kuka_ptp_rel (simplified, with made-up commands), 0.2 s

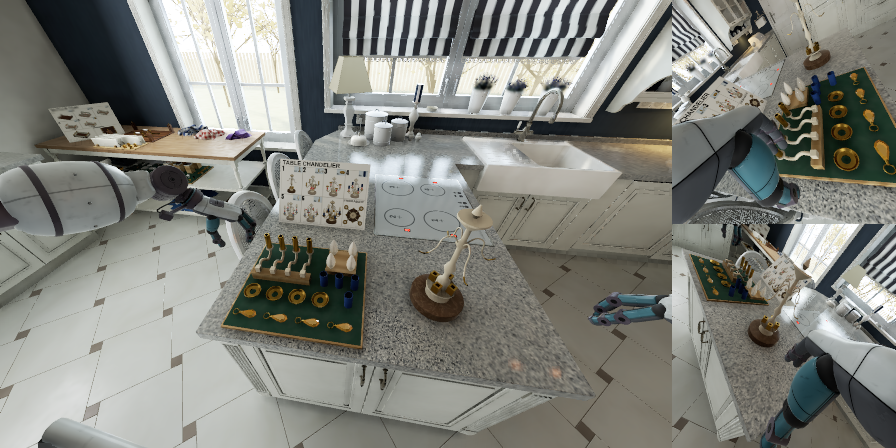R joints -46 71 58 120 98 -63 -31, 429 -520 245, 0 -1 -100, 76 65 0, 119, tips 21 -14 152, 30 130 154, 6 130 154. L joints 108 80 -114 98 119 -48 -53, 590 471 177, -1 0 -100, -55 83 1, 63, tips 22 -16 153, 30 -99 155, 6 -100 154. Torso joints 556. Base. Head 13 40. Camera 127 19 697, 75 17 -64, 22 -98 0

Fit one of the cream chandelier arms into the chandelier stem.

R: PTP_REL {A1 0.18, A2 -0.33, A3 0.54, A4 0.32, A5 0.02, A6 -0.31, A7 0.05}
L: PTP_REL {A1 -0.88, A2 -8.57, A3 -0.32, A4 -9.03, A5 8.42, A6 -7.16, A7 -16.27}
L: GRIP(45.7)
L: SET_thumb({thumb_x 0.0, thumb_y -4.6, thumb_z 0.0})
L: SET_index({index_x 0.0, index_y 7.1, index_z 0.0})
L: SET_middle({middle_x 0.0, middle_y 6.8, middle_z 0.1})
SET_torso({t1 -1.6})
